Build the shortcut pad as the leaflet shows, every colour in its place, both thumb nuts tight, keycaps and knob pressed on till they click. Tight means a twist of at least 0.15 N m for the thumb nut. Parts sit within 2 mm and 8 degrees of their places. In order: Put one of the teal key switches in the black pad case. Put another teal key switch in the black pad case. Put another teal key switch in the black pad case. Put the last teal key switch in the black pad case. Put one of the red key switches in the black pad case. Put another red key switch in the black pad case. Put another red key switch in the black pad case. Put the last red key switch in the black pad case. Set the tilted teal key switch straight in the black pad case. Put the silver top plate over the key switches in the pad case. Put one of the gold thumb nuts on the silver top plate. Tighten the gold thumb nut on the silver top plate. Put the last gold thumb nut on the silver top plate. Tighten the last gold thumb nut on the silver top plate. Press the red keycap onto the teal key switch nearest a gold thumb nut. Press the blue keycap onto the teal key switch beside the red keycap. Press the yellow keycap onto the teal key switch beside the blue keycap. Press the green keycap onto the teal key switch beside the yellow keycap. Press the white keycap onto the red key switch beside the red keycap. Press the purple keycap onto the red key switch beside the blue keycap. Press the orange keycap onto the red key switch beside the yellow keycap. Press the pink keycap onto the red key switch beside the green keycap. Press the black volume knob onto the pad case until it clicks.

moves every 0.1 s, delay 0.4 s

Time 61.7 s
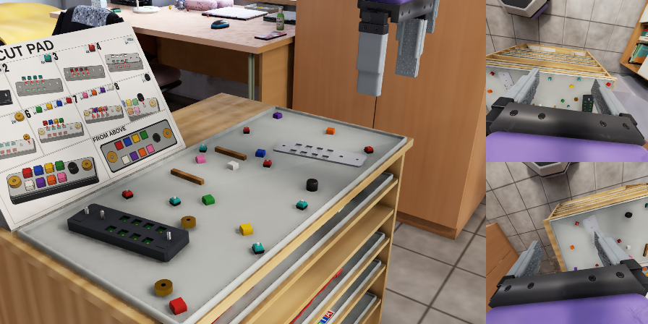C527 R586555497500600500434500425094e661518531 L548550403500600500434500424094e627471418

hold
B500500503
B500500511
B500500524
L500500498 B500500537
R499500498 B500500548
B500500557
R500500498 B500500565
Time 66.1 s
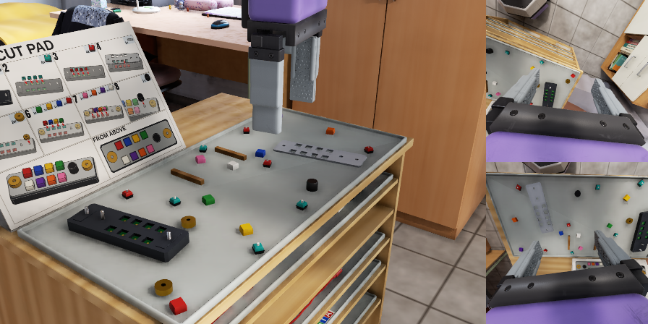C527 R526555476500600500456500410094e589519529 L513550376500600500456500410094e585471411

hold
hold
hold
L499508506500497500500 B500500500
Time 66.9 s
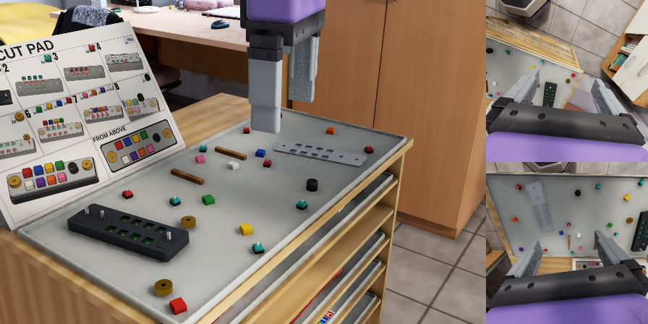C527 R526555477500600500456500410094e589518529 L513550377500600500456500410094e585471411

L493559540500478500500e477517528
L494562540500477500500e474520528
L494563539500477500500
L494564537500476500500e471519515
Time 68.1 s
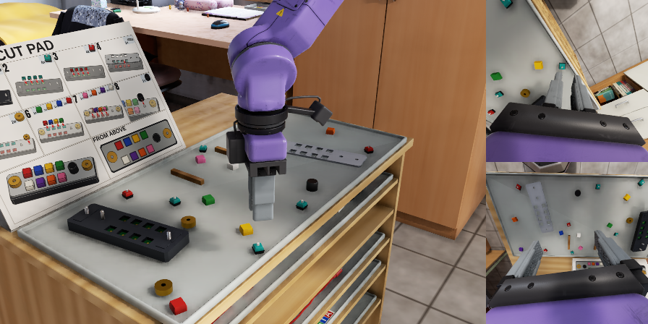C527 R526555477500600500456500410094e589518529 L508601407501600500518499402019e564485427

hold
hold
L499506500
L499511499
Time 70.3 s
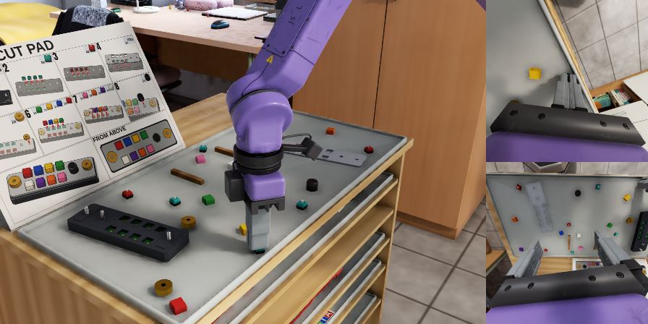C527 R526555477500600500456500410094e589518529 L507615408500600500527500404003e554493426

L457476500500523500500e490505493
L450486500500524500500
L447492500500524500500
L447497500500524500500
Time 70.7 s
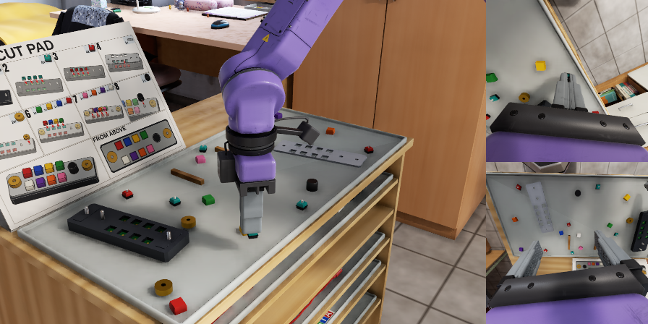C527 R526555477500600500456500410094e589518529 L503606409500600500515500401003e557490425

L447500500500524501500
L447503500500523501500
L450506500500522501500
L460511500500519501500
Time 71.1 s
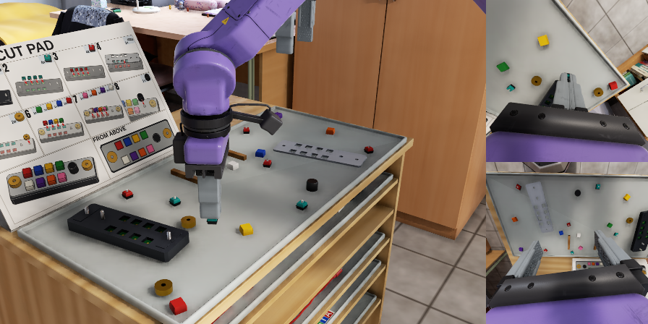C527 R526555477500600500456500410094e589518529 L488601409501600500488501401003e553493422

L472514500500514501500
L485511501500508501500
L494506501500504501500
hold
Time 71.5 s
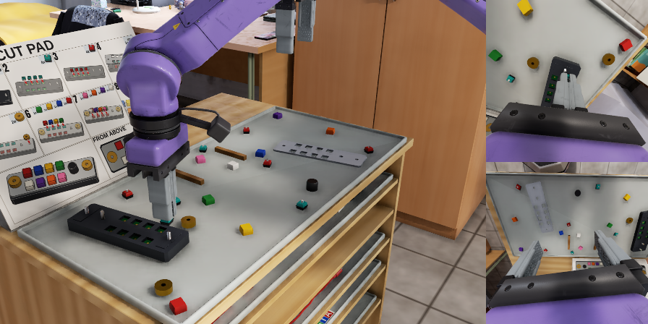C527 R526555477500600500456500410094e589518529 L471602409501600500463501407003e543502417

hold
hold
hold
L499505501
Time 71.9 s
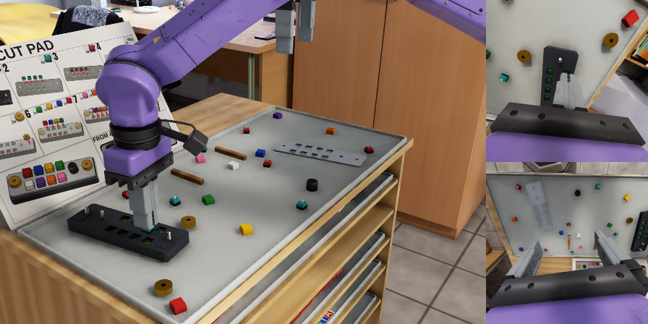C527 R526555477500600500456500410094e589518529 L465605409500600500454500411003e538508414

L498510502
L498513502500501500500
L498512501
L499511500
L500509500
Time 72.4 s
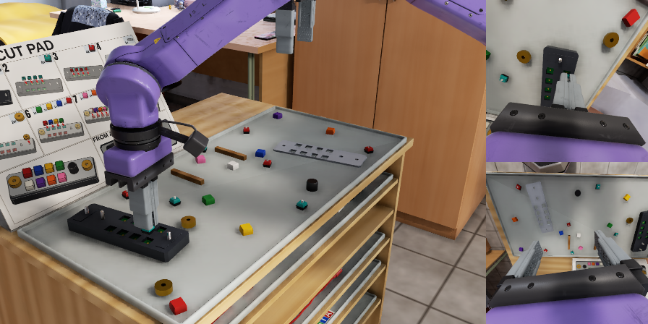C527 R526555477500600500456500410094e589518529 L465606409500600500454500411003e538508414

hold
L501504500
L501502500
hold
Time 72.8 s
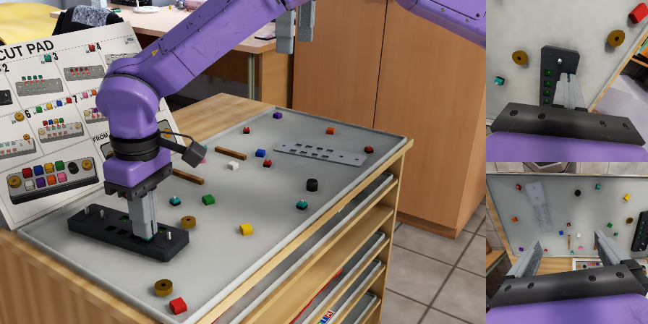C527 R526555477500600500456500410094e589518529 L465610410500600500453500412003e537511414

hold
L501502500500500500514
L501502500500500500510
hold
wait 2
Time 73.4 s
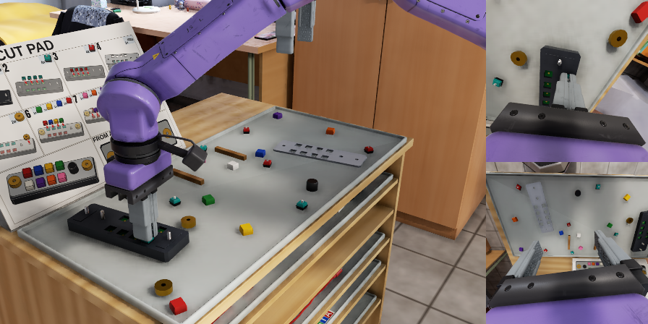C527 R526555477500600500456500410094e589518529 L465611410500600500453500412003e536512414

hold
L500490500
L500481501
L501474509500503500500e508487507
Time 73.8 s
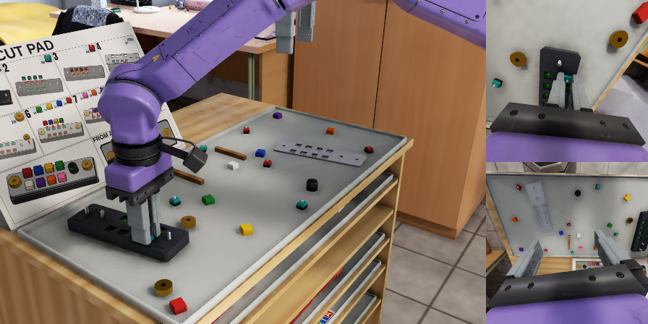C527 R526555477500600500456500410094e589518529 L465612410500600500453500412013e536512414

L504473519500506500515
L507478536500511500500
L509484551500514500500
L512493562500516499500
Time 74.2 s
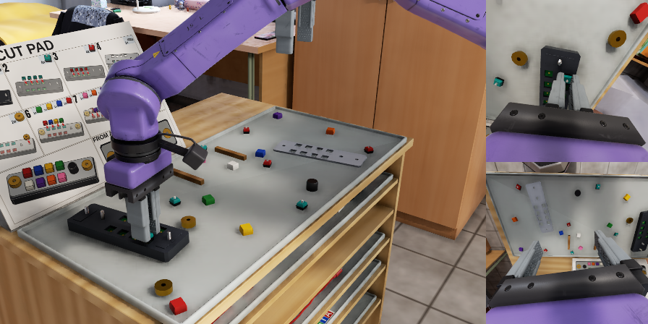C527 R526555477500600500456500410094e589518529 L465609410500600500453500412013e537511414

L512499567500517499500
L512509563500516500500
L510517555500515500500
L507523538500512500500
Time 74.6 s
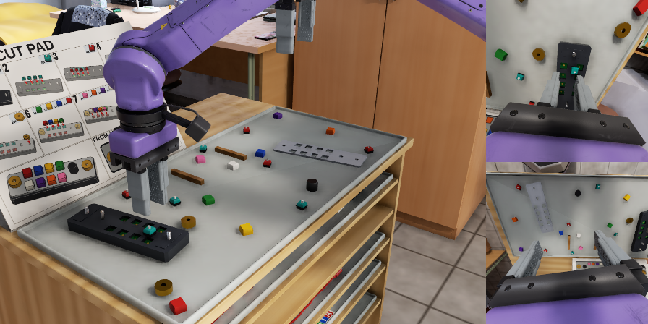C527 R526555477500600500456500410094e589518529 L467602419499600500445500417028e541506419

L504524523500509500500
L502518510
hold
hold
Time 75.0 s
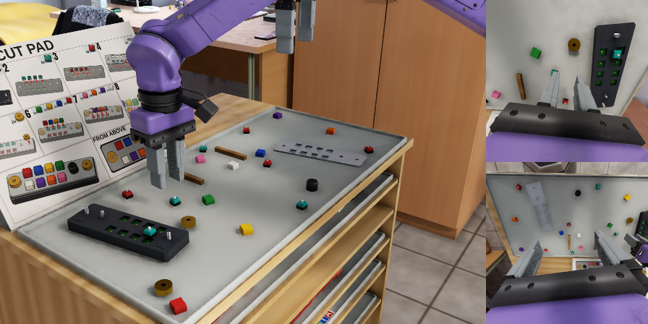C527 R526555477500600500456500410094e589518529 L471603439500600500430500428028e543508427

hold
hold
L500506500500501500500
L499513500
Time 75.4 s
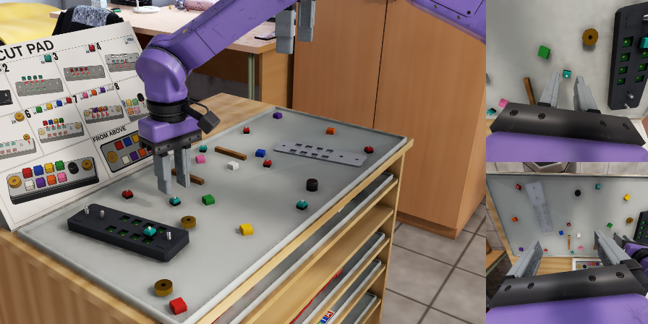C527 R526555477500600500456500410094e589518529 L472610445500600500425500434028e542512429

L499518501
L499517501500501500500
L500512500
L500506500
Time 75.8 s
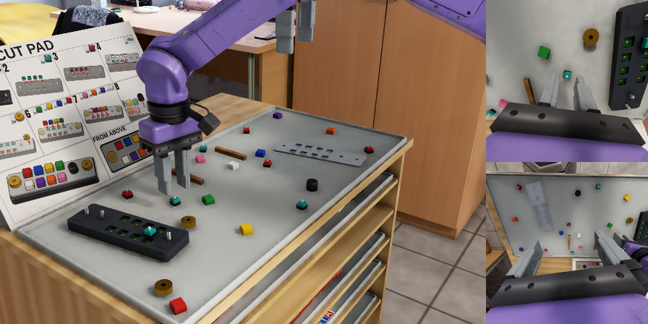C527 R526555477500600500456500410094e589518529 L472611445500600500425500434028e542512429

Le501502503
hold
hold
L500500500500500500472
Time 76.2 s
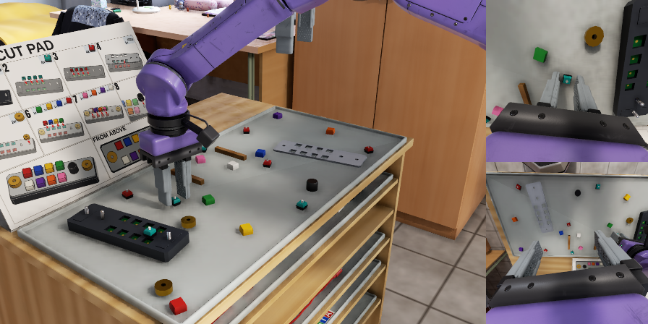C527 R526555477500600500456500410094e589518529 L471616445500600500424500435028e541516429

hold
hold
hold
hold
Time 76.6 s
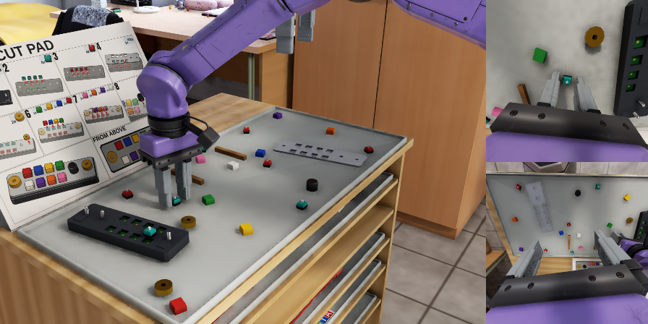C527 R526555477500600500456500410094e589518529 L471616445500600500424500435028e541516430

hold
L500491500
L500481499500499500500
L498469493500495500500
L496464485500491500500
L490465471500488500500
L486472458500486500500
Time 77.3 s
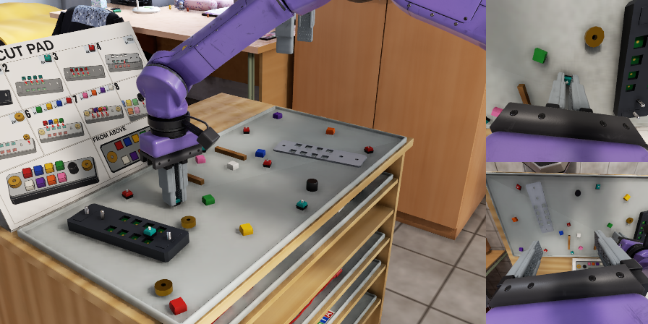C527 R526555477500600500456500410094e589518529 L471616445500600500424500435012e541516430

L482483446500485499500
L480492440500484500500
L480501440500484500500e485509474
L481507445500485500500e486514477
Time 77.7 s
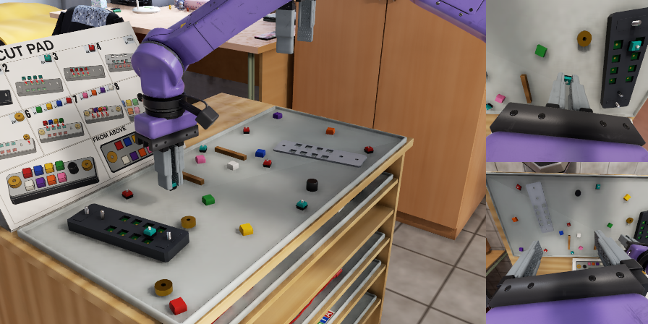C527 R526555477500600500456500410094e589518529 L470605441500600500429500429012e543510428

L486513459500488500500
L491516474500491500500
L496513488
hold
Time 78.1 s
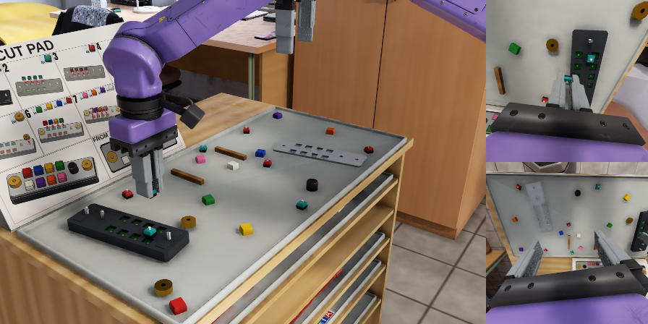C527 R526555477500600500456500410094e589518529 L464601423500600500442500418012e539509419

L500502499
L500500500
hold
hold
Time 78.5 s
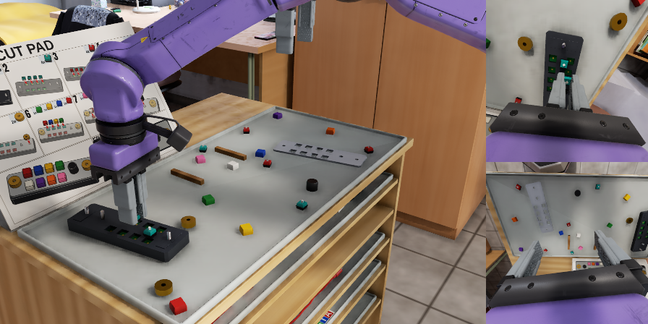C527 R526555477500600500456500410094e589518529 L460606413501600500452501412012e535514414

L500506500
L501511500
L501514500
L500513500
L500512500
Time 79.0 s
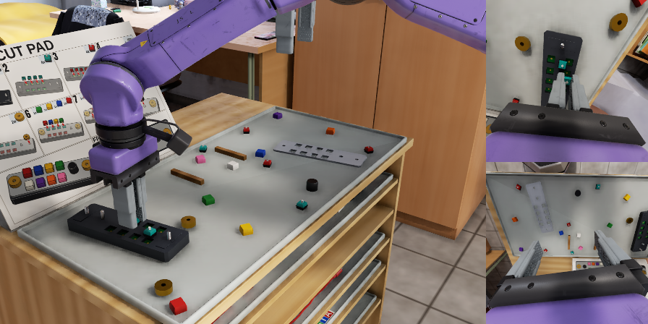C527 R526555477500600500456500410094e589518529 L460606412500600500453500412012e535515414

L500510500
hold
L501505500
hold
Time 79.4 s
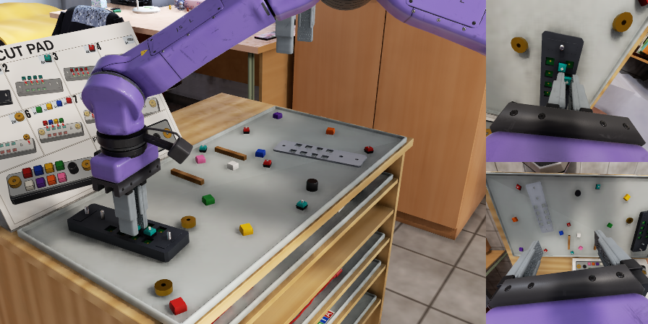C527 R526555477500600500456500410094e589518529 L460610412501600500453500412012e534516414

L501505500500500500500
hold
hold
hold
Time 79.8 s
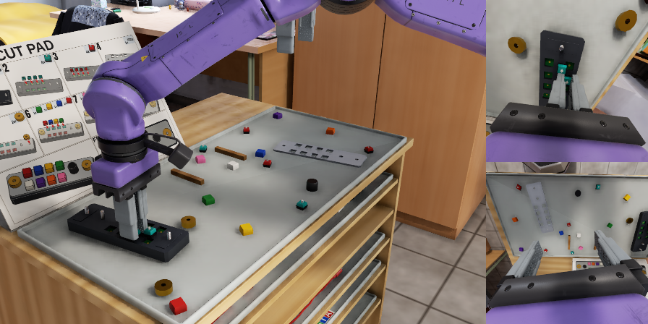C527 R526555477500600500456500410094e589518529 L460611412500600500453500412012e534518414

hold
hold
hold
hold
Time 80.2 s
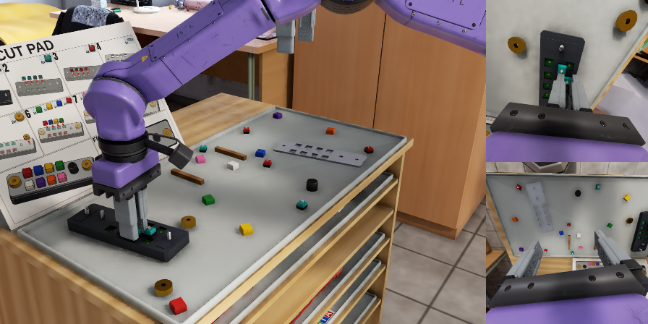C527 R526555477500600500456500410094e589518529 L460611412500600500453500412012e534518414

hold
hold
hold
L501498500
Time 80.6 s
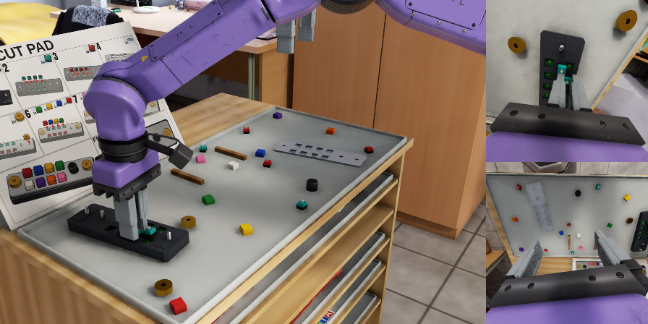C527 R526555477500600500456500410094e589518529 L460611412500600500453500412012e534518414

L501491500
L501485500
L500481500
L501486500
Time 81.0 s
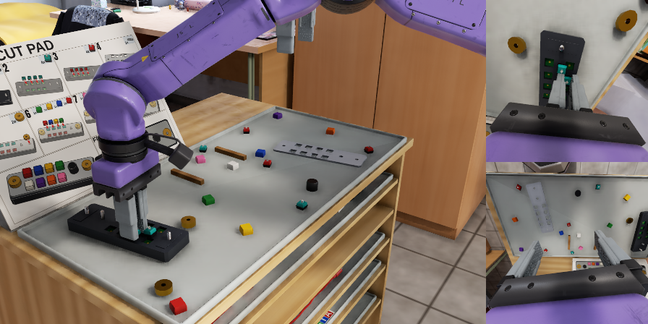C527 R526555477500600500456500410094e589518529 L460611412500600500453500412012e534518414

hold
hold
hold
hold
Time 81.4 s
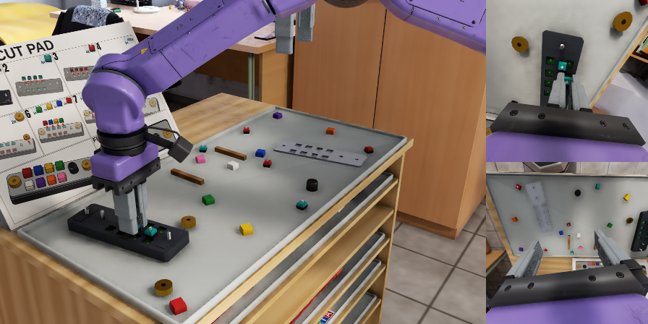C527 R526555477500600500456500410094e589518529 L460608412500600500453500412012e535515414

hold
L500505500499499499500
L499511500498499498500
L499515500498500497500
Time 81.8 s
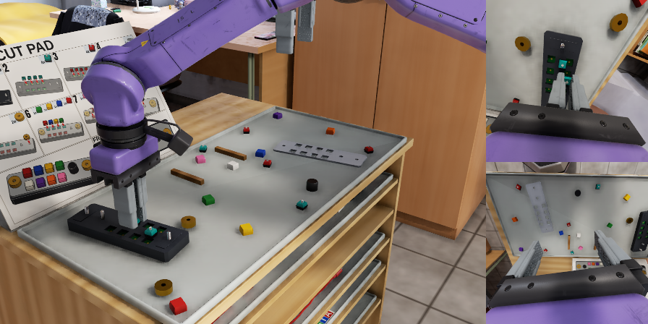C527 R526555477500600500456500410094e589518529 L460606412500600500453500412012e535514414

L498514500
L499513500
L500511500
hold
hold
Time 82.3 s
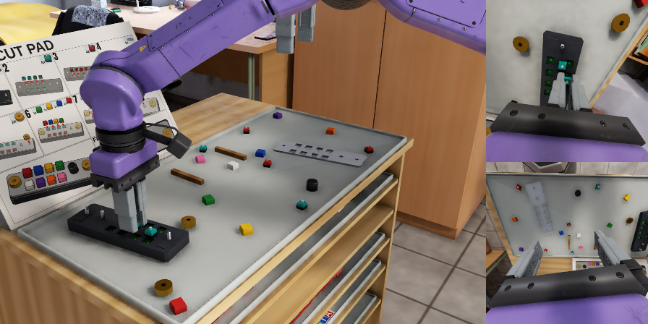C527 R526555477500600500456500410094e589518529 L460609412502600499453500412012e534517414

hold
hold
L500496500
L500490500
